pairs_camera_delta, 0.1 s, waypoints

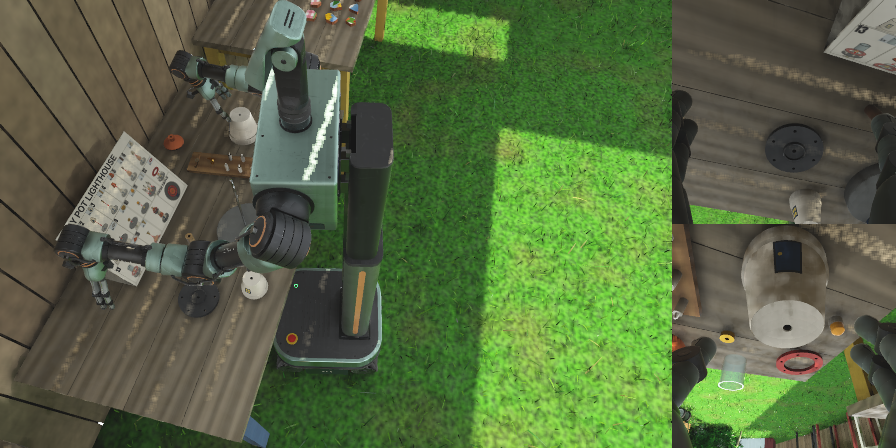R -408 -439 1729, 43 38 82, -18 -85 49, 102, tips 0 -60 145, 12 59 147, -12 59 147. L -636 163 1325, 0 50 87, 3 -87 50, 126, tips 0 75 145, 12 -74 147, -12 -74 147. Base. Camera 1444, 0 -50 -87

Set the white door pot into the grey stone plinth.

R: position x=+30 y=+20 z=+51 rotation rx=-0.1 ry=-0.3 rz=+0.0 grip=+1 thumb thumb_x=+0 thumb_y=-1 thumb_z=+0 index index_x=+0 index_y=+0 index_z=+0 middle middle_x=+0 middle_y=+0 middle_z=+0 | L: position x=+0 y=-1 z=+0 rotation rx=+0.0 ry=-0.1 rz=+0.0 | base forward=+0 left=+0 turn_left=+0.0
